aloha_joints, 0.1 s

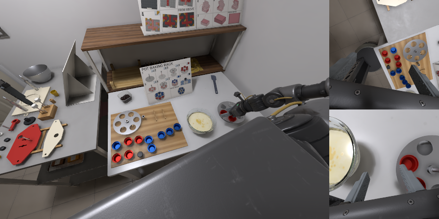R joints 18 97 -74 106 -8 -1 79, 322 -593 878, 42 14 -90, 28 -96 -1, 63. L joints 146 35 -132 115 -68 37 -154, 460 301 1242, 0 0 -100, 72 -69 0, 110. Torso joints 825. Base. Head -26 54. Camera 116 -31 1511, 53 -25 -81, -43 -90 0
[2.539, 0.617, -2.303, 2.003, -1.181, 0.640, -2.685, 1.00, 0.310, 1.695, -1.295, 1.849, -0.137, -0.016, 1.373, 0.57, 0.825, 0.000, 0.000, 0.000, -0.449, 0.948]

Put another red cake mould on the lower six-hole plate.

[2.541, 0.617, -2.304, 2.000, -1.182, 0.643, -2.687, 1.00, 0.399, 1.714, -1.279, 1.984, -0.192, -0.057, 1.348, 0.57, 0.824, 0.000, 0.000, 0.000, -0.448, 0.947]
